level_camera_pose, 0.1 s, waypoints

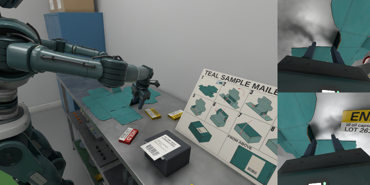R -12 438 859, -20 93 30, 51 36 -78, 50. L -198 438 1131, 20 93 -30, 52 -36 -77, 50. Base. Camera 474, 0 40 92, 100 1 0
R497609465480593530551536422050 L450609533520593470552464423050 B500500500

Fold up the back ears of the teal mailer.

R491607474486597521553526419050 L456607524515597478554474420050
